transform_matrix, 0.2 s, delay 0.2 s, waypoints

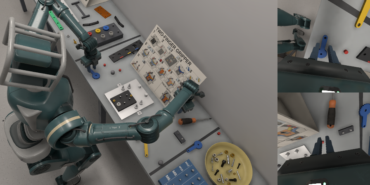R 591 -336 906, 0 -1 -100, -16 -99 1, 13. L 356 170 831, 0 0 -100, 99 16 0, 28. Base. Camera -42 -629 1995, 39 38 -84, 81 -57 13
right matrix: 0.987 -0.162 -0.004 0.591 -0.162 -0.987 -0.009 -0.336 -0.002 0.010 -1.000 0.906; gripper: 0.013
left matrix: -0.165 0.986 0.001 0.356 0.986 0.165 0.000 0.170 -0.001 0.001 -1.000 0.831; gripper: 0.028
base: 0.000 0.000 0.000

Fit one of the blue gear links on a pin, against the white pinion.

right matrix: 0.987 -0.162 -0.004 0.592 -0.162 -0.987 -0.009 -0.336 -0.003 0.010 -1.000 0.907
left matrix: -0.164 0.986 0.002 0.356 0.986 0.164 -0.001 0.169 -0.002 0.002 -1.000 0.813
base: -0.001 0.000 0.000
